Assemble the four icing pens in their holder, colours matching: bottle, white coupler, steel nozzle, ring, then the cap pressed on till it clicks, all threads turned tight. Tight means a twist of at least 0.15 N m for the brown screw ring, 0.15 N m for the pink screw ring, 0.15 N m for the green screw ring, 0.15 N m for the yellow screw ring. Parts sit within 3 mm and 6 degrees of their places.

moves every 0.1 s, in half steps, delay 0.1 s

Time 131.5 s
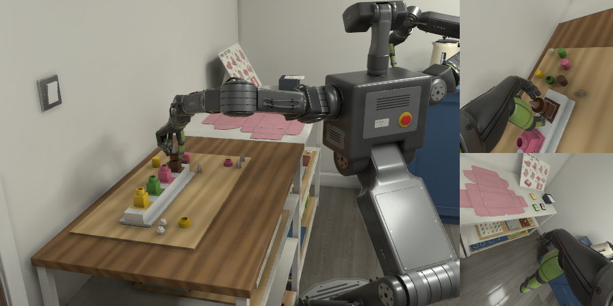C521 R653594733501600501466500594096t515488623i521606624m504606625r487607622l472604602e726562673 L447645634500600500569499428044t515483624i524424626m506423626r490461565l478461559e502577554

L498498501500434500500r500499501
L497498502500436500500e481510518
L497498502501450502500
L498498501501474502500
hold
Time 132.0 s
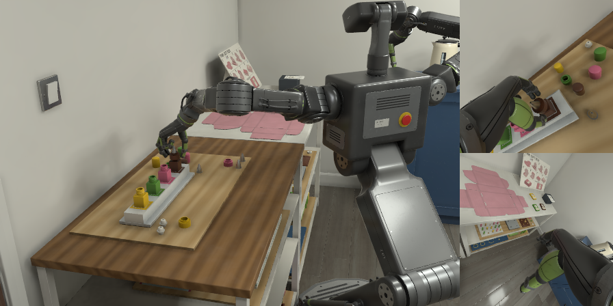C521 R653594733501600501466500594096t515488623i521606624m504606625r487607622l472604602e726562673 L446645634500600501596500472044t515483624i524424626m506423626r490460566l478461559e499577558

hold
hold
hold
L501500502
hold
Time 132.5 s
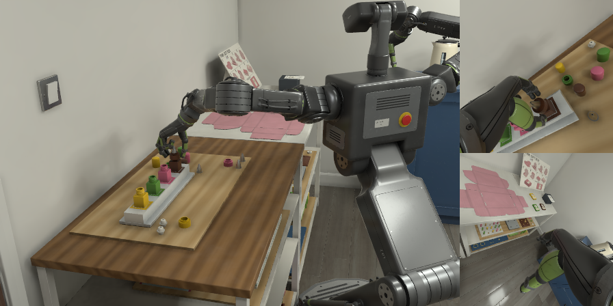C521 R653594733501600501466500594096t515488623i521606624m504606625r487607622l472604602e726562673 L446645634500600501596500473044t515483624i524424626m506423626r490460566l478461559e498577558

hold
hold
L501500502499502498500t500488500i500512500m500513500
L502500503499506498500
L502498503500508500500t500489500i500508500m500511500
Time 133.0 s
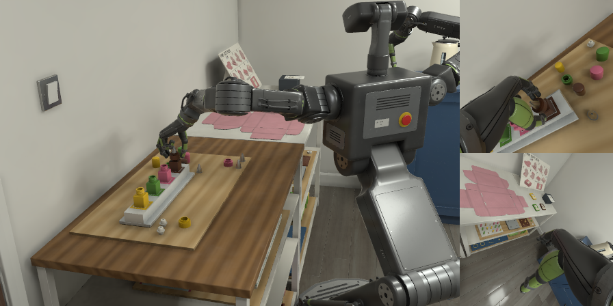C521 R653594733501600501466500594096t515488623i521606624m504606625r487607622l472604602e726562673 L447645634501600500596500472033t515477624i524430626m506429626r490460566l478461559e498577558

L501498502501512502500t500497499i499503499m500503498
L501500502500522500500t501486496i499507498m500507496r500500498l501500499
L501500502500532500500t502476492i498512496m499512494r500500497l501500497
L501500502500546500500t502473491i498513496m499513495
L503498501500558500500t502473491i498514496m499514495r500500497
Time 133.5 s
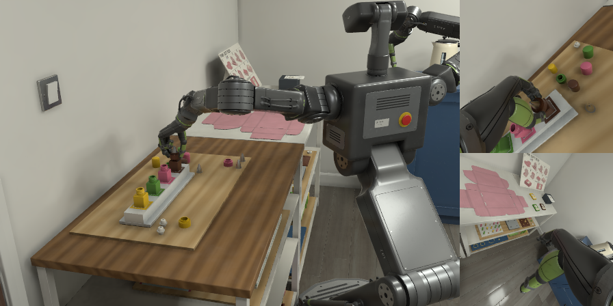C521 R653594733501600501466500594096t515488623i521606624m504606625r487607622l472604602e726562673 L447645634500600500588500452027t516475624i524433625m506432625r490460564l479461557e500576556

L501498502500562500500m500514495r500500497l501499498
L501498502499562503500l501499498
L501498502499564503500t501474491r500500497l500499498e495544489
L503498501500566500500
L503498501500574500500r500499497l500500498
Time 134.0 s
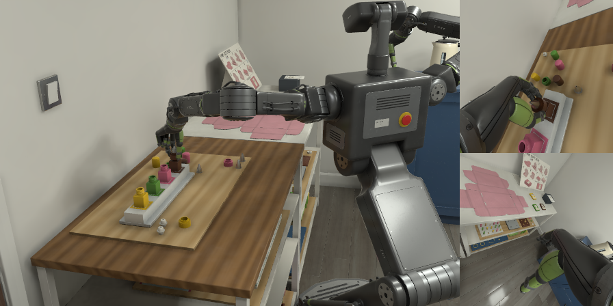C521 R653594733501600501466500594096t515488623i521606624m504606625r487607622l472604602e726562673 L447645634500600500548500412026t516474624i524433626m506433625r490460560l479460554e501579554

L503498501500582500500
L503498501500590500500r500499498l500499498
L503498501499592503500
L502498503499584503500
L503498501500570500500t497474491i498515495r499499499l500499499
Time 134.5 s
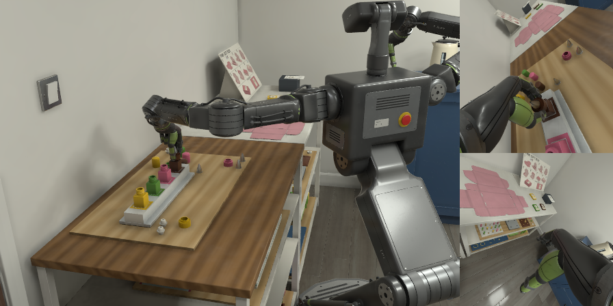C521 R653594733501600501466500594096t515488623i521606624m504606625r487607622l472604602e726562673 L447645634500600500474500404026t519474624i524433626m506433625r490459557l478459552e493592561

L504498499500544500500
L504498499500518500500t493474491m500511496r500499499
hold
Lt491474491r500499499
L504498499498502501500
